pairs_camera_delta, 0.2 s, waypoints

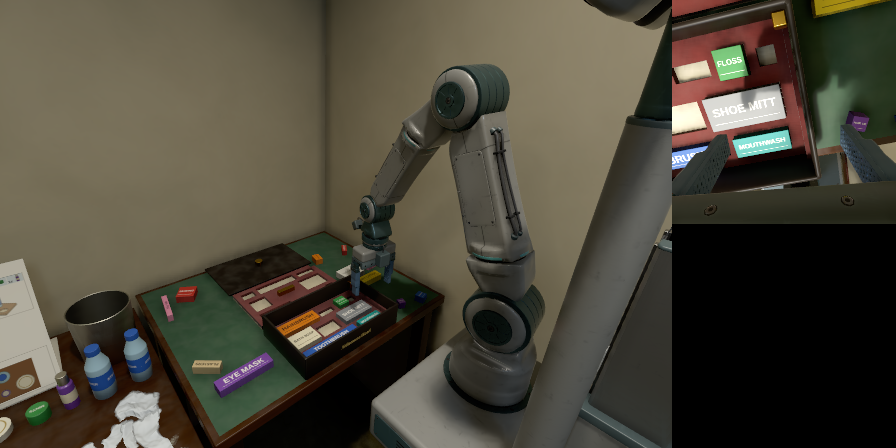R 98 164 948, -2 91 41, 83 -21 51, 100. Base. Camera 638, 2 -91 -41

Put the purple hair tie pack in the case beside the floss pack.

position x=+50 y=-7 z=+19 rotation rx=-0.1 ry=+6.8 rz=+3.1 grip=-40 | base forward=+0 left=+0 turn_left=+0.0
